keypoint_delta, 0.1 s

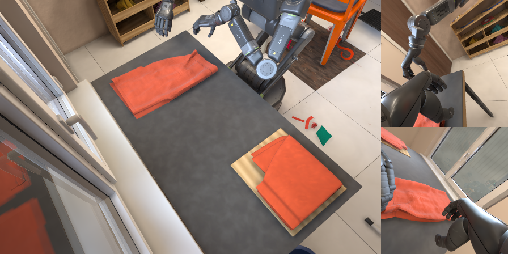R -191 882 1094, -13 95 -27, -26 -30 -92, 49, tips 15 15 124, 21 79 125, 4 80 125, -12 80 121, -27 82 109. L -3 913 1109, -19 98 11, 86 22 -46, 48, tips 15 -16 125, 21 -79 126, 4 -79 125, -12 -80 122, -27 -82 109. Base. Camera 1009, -7 86 51, 100 8 0

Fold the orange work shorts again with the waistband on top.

R521511504504501489495491486t500499500i500500500m500500500r500500500l500500500 L507501475502501499490498492t500501500i500500500m500500500r500500500l500500500 B500500500
